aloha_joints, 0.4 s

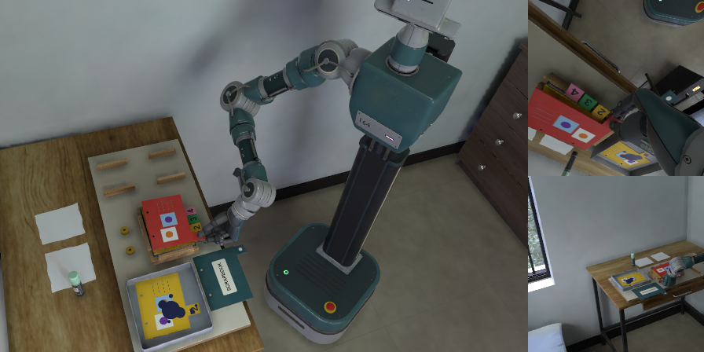R joints 21 45 -56 111 6 -81 -94, 492 -233 809, 84 -45 -30, -27 14 -95, 0, tips 14 42 123, 23 52 126, 6 54 125, -10 43 56, -22 42 51. Torso joints 743. Base. Camera 1039 298 2010, -54 -35 -77, -64 76 10
[0.375, 0.780, -0.986, 1.931, 0.113, -1.418, -1.637, 0.00, 0.014, 0.042, 0.123, 0.023, 0.052, 0.126, 0.006, 0.054, 0.125, -0.010, 0.043, 0.056, -0.022, 0.042, 0.051, 0.743, 0.000, 0.000, 0.000]

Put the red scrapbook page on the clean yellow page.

[0.323, 0.761, -1.054, 1.928, -0.222, -1.416, -1.514, 0.00, 0.020, 0.076, 0.103, 0.019, 0.032, 0.116, 0.004, 0.036, 0.115, -0.010, 0.043, 0.056, -0.022, 0.042, 0.051, 0.743, 0.000, 0.000, 0.000]
